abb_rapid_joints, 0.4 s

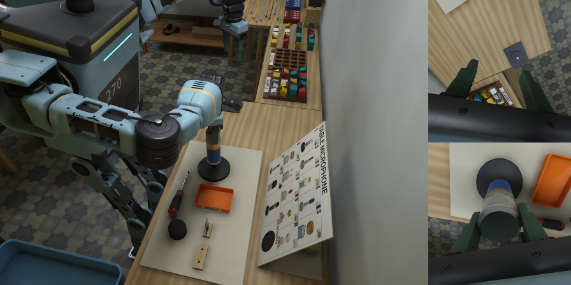R joints 96 12 -98 99 -96 82 -118, 392 11 196, 0 0 -100, 44 -90 0, 52. L joints 120 62 -96 116 -79 95 -76, 398 305 366, 2 0 -100, -77 63 -1, 62. Torso joints 501. Base. Camera 582 -687 889, -18 68 -71, 97 24 -2
T_ROB_R: MoveAbsJ [96.4,11.9,-97.7,98.6,-96.5,82.1,-118.3], vmax, fine, tool0;
T_ROB_R: g_MoveTo 51.8;
T_ROB_L: MoveAbsJ [119.6,62.4,-95.6,115.9,-78.8,95.3,-75.6], vmax, fine, tool0;
T_ROB_L: g_MoveTo 62.0;
Set_torso [501.3];
Set_base [0.0,0.0,0.0];

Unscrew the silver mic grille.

T_ROB_R: MoveAbsJ [97.5,11.7,-99.0,98.4,-95.7,81.4,-160.9], vmax, fine, tool0;
T_ROB_R: g_MoveTo 66.8;
Set_base [-0.2,0.2,0.0];
